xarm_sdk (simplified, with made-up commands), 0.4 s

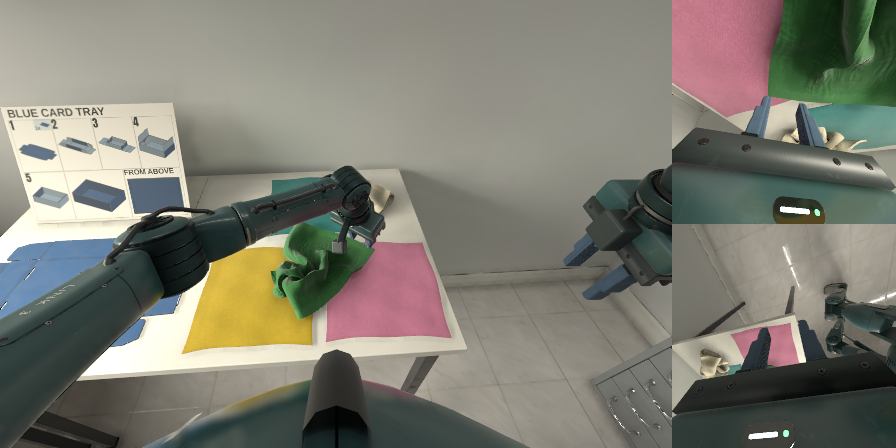R 338 -331 1030, 10 -1 -100, -100 0 -10, 40. L 580 -60 836, 28 -18 -94, 59 80 2, 36. Base. Head 0 45. Camera 111 0 1350, 71 0 -70, 0 -100 0
right.set_servo_cartesian([338.3, -331.3, 1030.0, -174.5, -0.4, -90.0])
right.set_gripper_position(307)
left.set_servo_cartesian([580.4, -60.4, 836.1, 178.6, 19.5, 143.1])
left.set_gripper_position(277)
base.move(0.0, 0.0, 0.0)
head.move(0.1, 44.7)

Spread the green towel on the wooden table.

right.set_servo_cartesian([338.3, -331.3, 1029.9, -174.3, -0.3, -90.1])
left.set_servo_cartesian([583.8, -62.5, 830.1, 180.6, 20.0, 147.9])
left.set_gripper_position(265)
base.move(0.0, -0.2, 0.0)
